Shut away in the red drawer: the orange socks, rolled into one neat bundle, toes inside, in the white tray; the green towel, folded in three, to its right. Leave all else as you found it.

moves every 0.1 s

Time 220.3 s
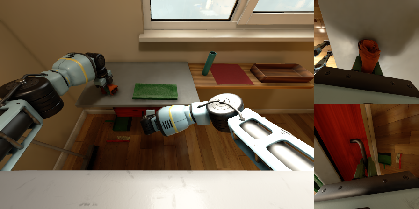C552 R490654346500573568500568427010e553572298 L422626375501600500521500598021e415557300 E500552

L499501499500500501490
L499502499500500501490
L500502500500500500500
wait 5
R499499499
hold
hold
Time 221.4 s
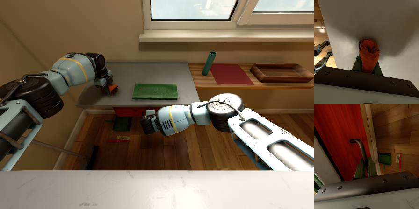C552 R490654346500573568500568427010e553572298 L422627375500600500521500598021e415557300 E500552

hold
R499499493 L499495499
R499499481 L499482496
R499499467499500500500 L500470493
R499500457497500500500 L500465489
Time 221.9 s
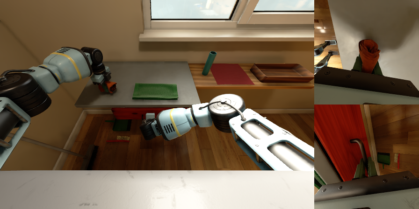C552 R490654338500573568501568427010e555573297 L422618373500600500521500598020e409553298 E500552

R499500452494500500500 L500467486501499500500
R498500448490501501500 L500471484502496499500
R498501446489501501500 L500475480503494499500
R498501444489500501500 L499478476503493500500
R498501443488500501500 L499482472503493500500
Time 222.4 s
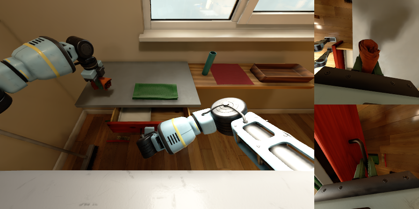C552 R490655312500583556501556417010e558576296 L422604362500600505512495599020e392546291 E500552

R498501443488500501500 L500487470502495499500
R497501443488501501500 L500491467500496499500
R497501442488501501500 L500494466498497500500
R497501442488500502500 L499497465498497500500
R497501443489500502500 L499498465498497499500
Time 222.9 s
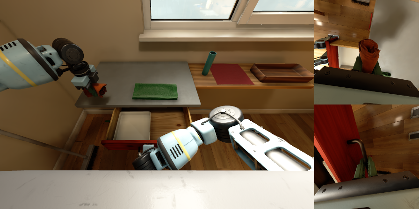C552 R490655285501592539501539408010e557582293 L422600344500600505505495600020e379544280 E500552

R497501445492500502500 L499499464497497499500
R497501449 L499499464497497500500
R497500454 L499499464498497500500
R497500461498500501500 L499498465498497500500
R497500470498499501500 L499498471498498500500
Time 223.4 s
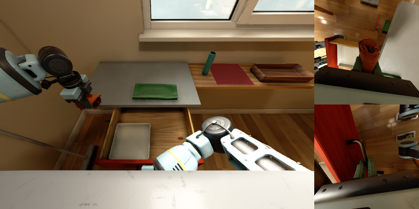C552 R490655264501593536501536407010e553591288 L421600326500600501501499600020e370545270 E500552

R497500483 L500499485
hold
hold
hold
R500500500500500500500
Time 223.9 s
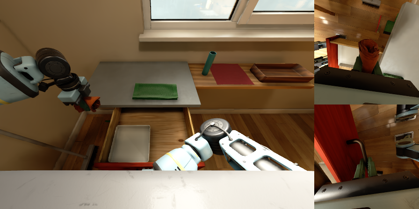C552 R490655262501594535501535406010e552592287 L421600323500600500501500600020e368545268 E500552

L499500500500499500500
hold
hold
hold
R499500499500500500521
hold
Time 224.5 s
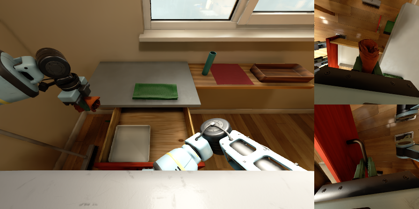C552 R490655262501594535501535406012e552592287 L421600324500600500500500600020e368545269 E500552

hold
hold
R501492498499500501500 L507505495
R500477493 L520514488500499500500
R502467493497500500500 L529521482
